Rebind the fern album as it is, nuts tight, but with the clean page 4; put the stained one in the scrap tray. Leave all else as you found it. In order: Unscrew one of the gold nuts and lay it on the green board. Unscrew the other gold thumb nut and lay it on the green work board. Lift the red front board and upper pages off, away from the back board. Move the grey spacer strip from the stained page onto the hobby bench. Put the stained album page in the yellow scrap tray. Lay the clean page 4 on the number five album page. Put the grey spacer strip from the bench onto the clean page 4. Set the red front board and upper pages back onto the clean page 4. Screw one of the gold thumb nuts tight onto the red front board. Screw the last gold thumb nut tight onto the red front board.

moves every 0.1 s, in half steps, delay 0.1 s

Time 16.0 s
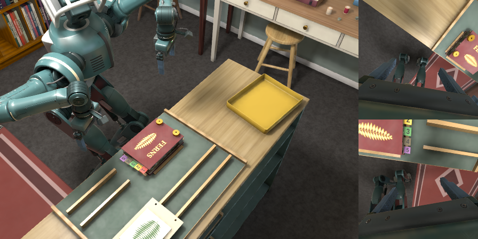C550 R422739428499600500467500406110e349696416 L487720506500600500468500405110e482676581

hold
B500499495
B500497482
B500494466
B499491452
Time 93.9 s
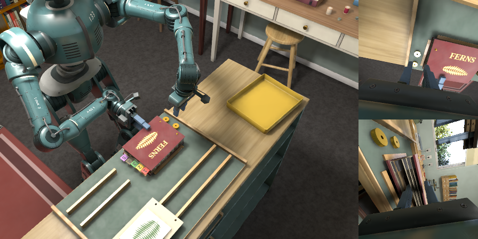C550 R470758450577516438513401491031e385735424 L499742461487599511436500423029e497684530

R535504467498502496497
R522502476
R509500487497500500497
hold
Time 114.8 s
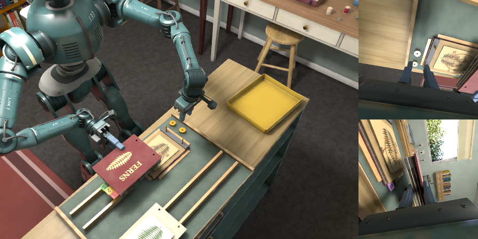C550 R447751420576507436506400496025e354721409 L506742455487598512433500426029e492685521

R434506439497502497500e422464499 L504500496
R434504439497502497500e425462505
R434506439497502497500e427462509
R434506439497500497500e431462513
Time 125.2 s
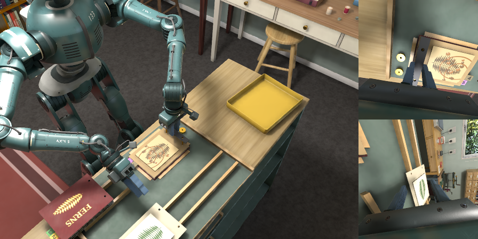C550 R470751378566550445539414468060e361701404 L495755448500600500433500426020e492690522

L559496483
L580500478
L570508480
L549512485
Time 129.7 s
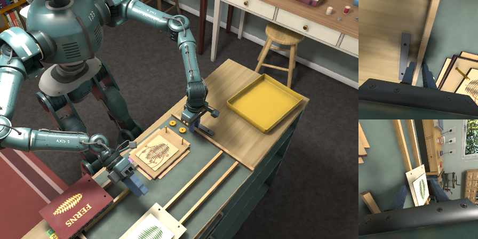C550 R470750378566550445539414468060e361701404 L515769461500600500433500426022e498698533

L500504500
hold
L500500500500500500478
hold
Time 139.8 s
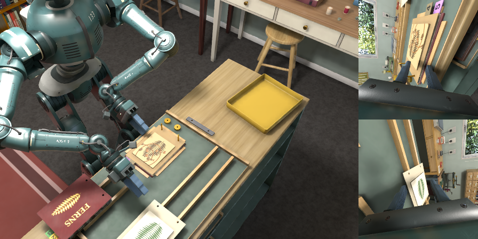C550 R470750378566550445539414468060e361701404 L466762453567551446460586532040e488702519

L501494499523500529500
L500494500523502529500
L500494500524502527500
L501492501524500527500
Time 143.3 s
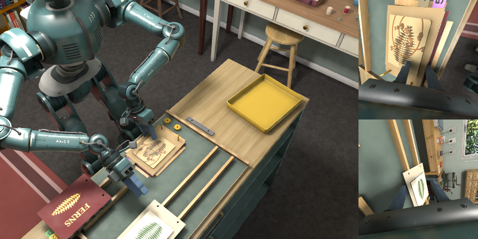C550 R470751378566550445539414468060e361702404 L472765448535589471431546556040e494700525

L499490501477500471500
L499490501476500473500
L499490501476500473500
L497492503477500471500
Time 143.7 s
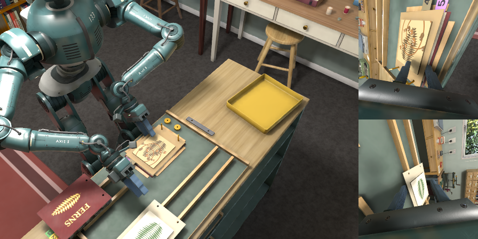C550 R470751378566550445539414468060e361702404 L471763449555570455445571544040e492701523

L497494503477500471500e485508484
L497496503479500473500
L497496503479500473500
L499496501476500473500
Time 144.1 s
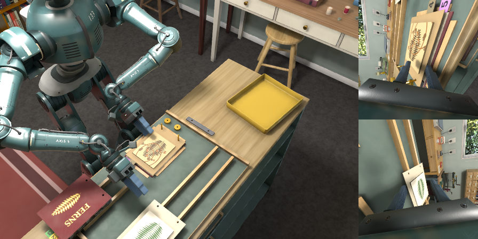C550 R470751378566550445539414468060e361701404 L471761450568548444463588530040e489704519

L499496499476500473473
L500502500479500473500e475518477
L500508500479500473500
L499510501478500474500
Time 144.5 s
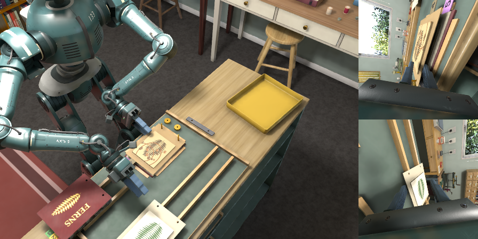C550 R470751378566550445539414468060e361701404 L470761450575526438480597516020e485707516

L499510501481500477500
L499506501488500486500e486528498
hold
hold
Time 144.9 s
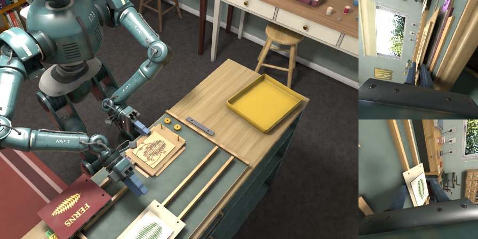C550 R470751378566550445539414468060e361701404 L470763450577507436494600504013e480714514

hold
L500502500501500499497
hold
L500504500e503510508
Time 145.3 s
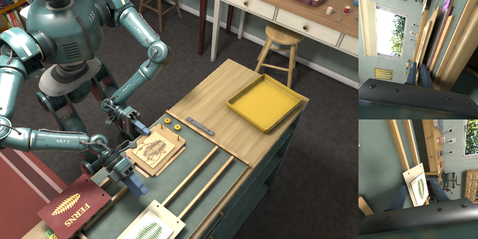C550 R470751378566550445539414468060e361701404 L470763450577507437494600504009e480714514

L501504499500500500497e505516513
Le503516511
L501500499500500500497
hold
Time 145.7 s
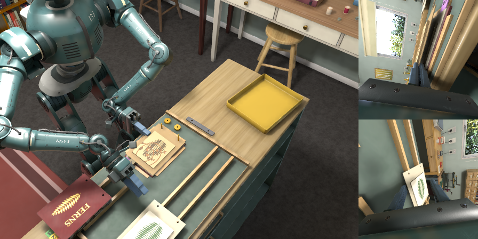C550 R470751378566550445539414468060e361701404 L470764450577507437494600505002e481717516

hold
L500498500496500496507
L499496501491502492500e496516504
L499492501492502490500
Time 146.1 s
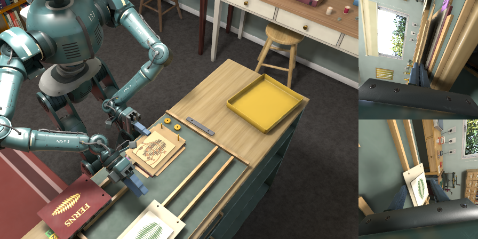C550 R470751378566550445539414468060e361701404 L470763450577504436496600502002e480717516

L499488501495500493500e500514508
L497480500e508512515
L500472500499500499500e514508518
L500466500e515504519
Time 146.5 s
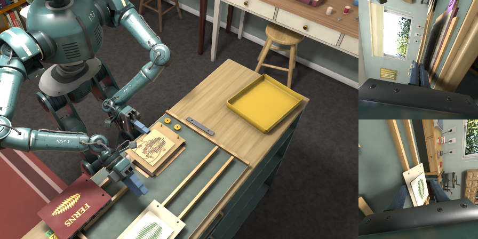C550 R470751378566550445539414468060e361701404 L470759450577499436500600499002e482720519

L500466500e514504518
L500472500e509504514
L500482500e506506511
L500490500e503506508
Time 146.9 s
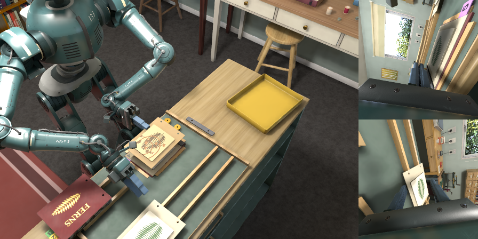C550 R470751378566550445539414468060e361701404 L470753450577499436500600499002e484721522

Le503508508
hold
hold
hold
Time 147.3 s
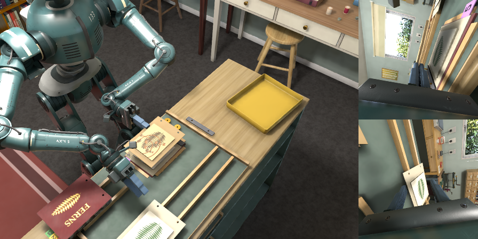C550 R470751378566550445539414468060e361701404 L470753450577499436501600499002e484723523

R503506497497500494515 L503494503e506502508
R507516493494500492500 L510486504501500501500e512504519
R512526490490500488500 L525474512504502504500e528494534
R516530488486498482500 L541464521506504508500
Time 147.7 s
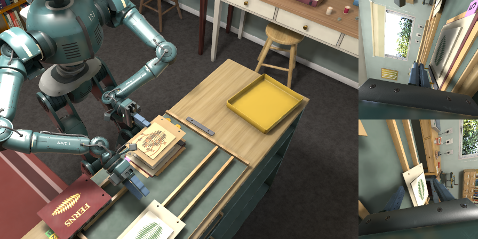C550 R471754376569544442534410472075e362706405 L472749451576501435499600501002e488722527

R514526491488498486500 L561460528508504510500
R511516491492500490500 L574460535510504509500
R515508489 L581464542512506511500e558440588
R518506486 L584472542510506512500e549438594
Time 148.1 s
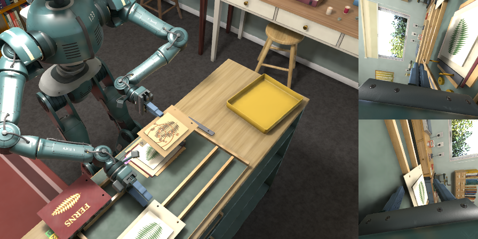C550 R474758375573535441527406478075e363711406 L485742458574511433492599508002e497715538

R521504484 L584484542510504512500e537448596
R522506482 L584496542512504514500e527452598
R516504485 L584502542512506514500e517454597
R510500492 L583504543512506511500
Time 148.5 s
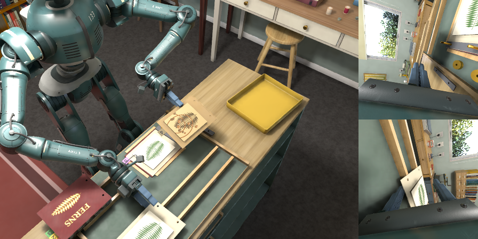C550 R479759371573534441527406478075e369713407 L506739468568525432482597518002e507700565

R504500496 L583504543510504509500
R501500499500500500460 L583504543508502510500
R500500500500500500460 L585502543
R499500501500500500460 L584500542501500501500e490480561
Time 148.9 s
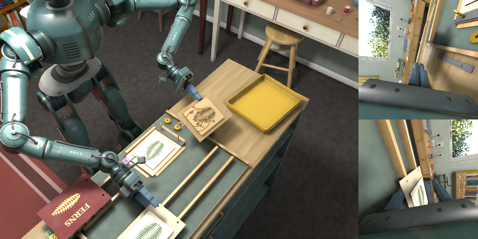C550 R480759370573534441527406478060e369713407 L525740478565534432476594524002e506695583

R500500500500500500460 L584500542
R500500500500500500461 L584500542
R500498500 L585500543
L585500543
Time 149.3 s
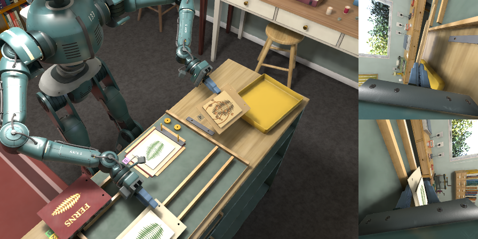C550 R480759370573534441527406478029e369713407 L541740486565534432476594524002e504693592

L585500543
R500500500 L585500543
L585500543
R500498500 L584500542
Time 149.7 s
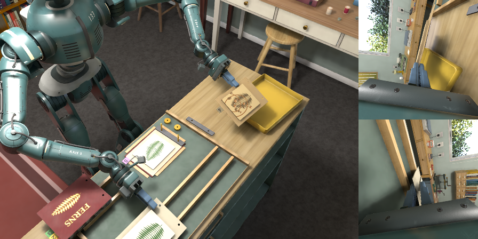C550 R479759370573534441527406478012e369713407 L561740495565534432476594524002e502693598

L584500542
L584500542
L584500542
L581500542500500500500
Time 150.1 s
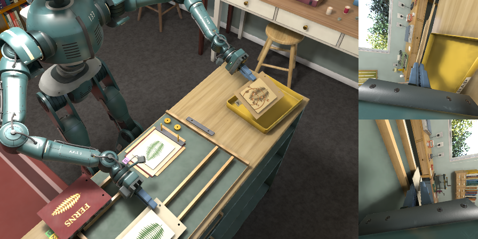C550 R479758370573534441527406478012e369712407 L582740506565534432476594524002e502694597

L570500537
L558500529
L539500520
L523500510
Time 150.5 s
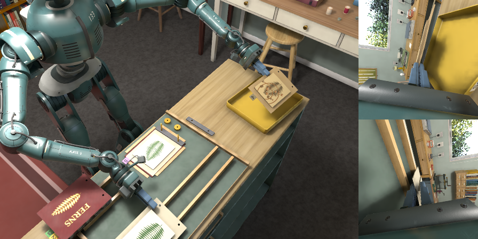C550 R479758370573534441527406478012e369712407 L595740512564534432476594524002e503697594

L510500507
hold
hold
hold
R500500500500500500497 L500512500
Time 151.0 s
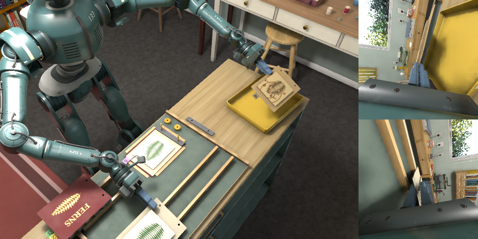C550 R479758370573534441527406478012e369712407 L596740513565534432476594524002e503697593

L501526499
L500546497
R500500500500500500497 L499562499
L499566501
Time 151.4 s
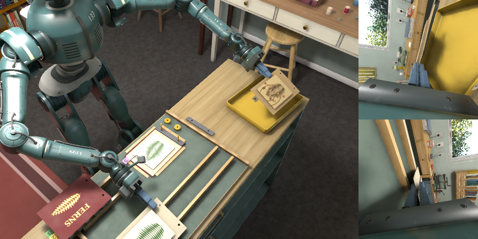C550 R479758370573534441527406478003e369712407 L596747513565534432476594524002e502706591

L499558501
L497544503
L497532503
L499518501
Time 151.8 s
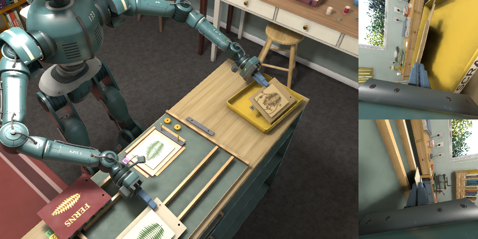C550 R479758370573534441527406478002e369712407 L596758513565534432476594524002e501713589

L499508499500500500512
L500502497504500504500
L500504497509500508500
L503508500513500512500
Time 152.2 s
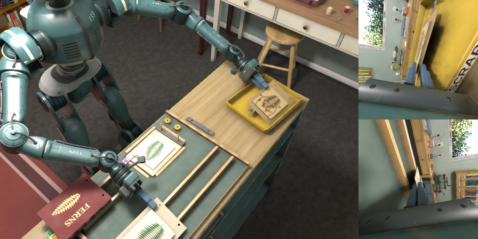C550 R479758370573534441527406478002e369712407 L595761513564537432474593526014e502712587

L501516501515500516504
L501516499515500516500
L501516499518500516504
L500516500519500518500
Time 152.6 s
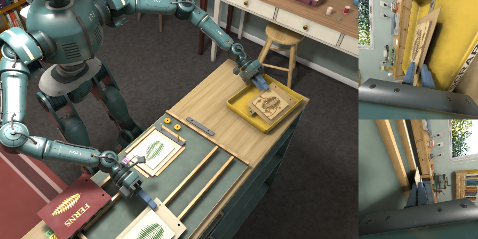C550 R479758370573534441527406478002e369712407 L596764513560549437466587535018e505704583

L501516501519500518500
L501516501521500519500
L501514501521500519500e503490449
L496510504522500520500e500496459
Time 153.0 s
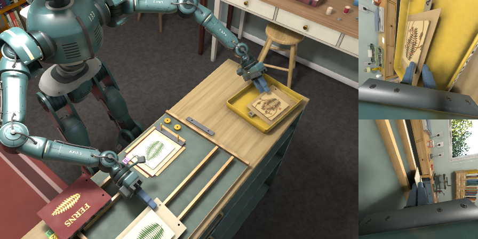C550 R479758370573534441527406478002e369712407 L596767513552565445454576547022e507697572

L489510512524500522500e501498463
L486502515524500522500e499496469
L486500515522500520500
L492500509513500512500
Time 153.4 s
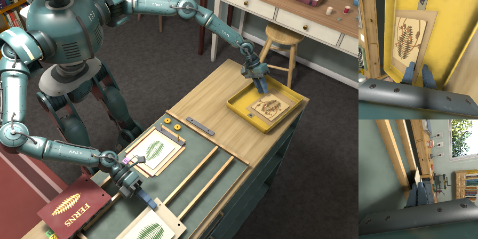C550 R479758370573534441527406478002e369712407 L594768515540581457444559559022e507696564

L497500503504500504500
hold
hold
R500490500 L503486470487498496500
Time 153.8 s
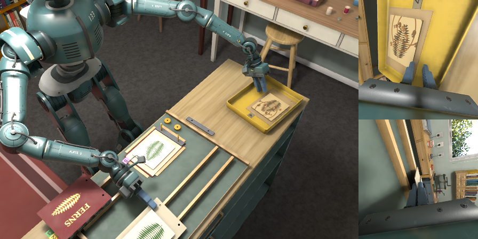C550 R479758370573534441527406478002e369712407 L593768516535586462441552562022e507696561

R501480501 L506472440476494494500e500502503
R499464507 L507462430471492493500e499504507
R498456514 L508458432469490493500
R499462534 L510454436469488493500
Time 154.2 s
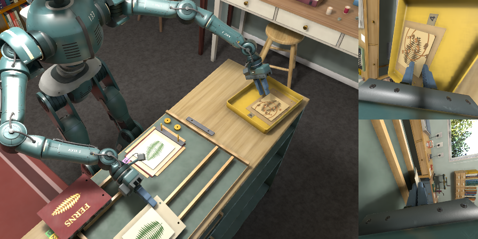C550 R479753371573534441526406478002e368709406 L594762504541576450441564549022e507697561

R495474555 L507456439469488493500
R493488575e496498499 L506454443470486494500
R494496589499500499500e504504501 L506456449471484496500
R494498595496500496500 L508456453473484497500
